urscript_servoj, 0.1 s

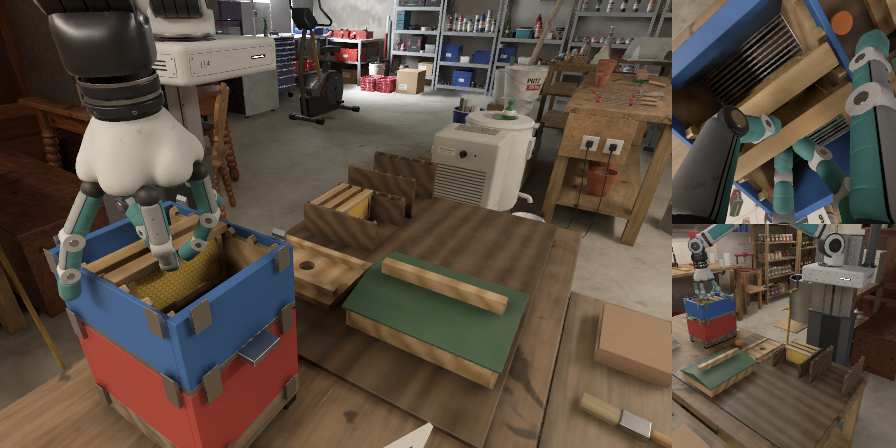R joints 49 55 67 2 64 -45, 495 -482 243, -4 11 -99, 99 -9 -5, 18, tips 0 -18 145, 94 -31 144, 10 13 146, -10 13 146, -89 -29 145. Torso joints 863. Base. Camera 814 -729 467, -40 79 -47, 89 45 1
servoj([0.8525, 0.9657, 1.1740, 0.0433, 1.1084, -0.7806])
rq_move(226)
set_thumb([0.000, -0.018, 0.145])
set_index([0.094, -0.031, 0.144])
set_middle([0.010, 0.013, 0.146])
set_ring([-0.010, 0.013, 0.146])
set_little([-0.089, -0.029, 0.145])
set_torso([0.863])
set_base([0.000, 0.000, 0.0000])

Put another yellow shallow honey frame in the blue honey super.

servoj([0.8523, 0.9673, 1.1784, 0.0437, 1.1016, -0.7810])
rq_move(250)
set_thumb([0.000, -0.007, 0.139])
set_index([0.099, -0.033, 0.140])
set_middle([0.011, 0.005, 0.143])
set_ring([-0.010, 0.005, 0.143])
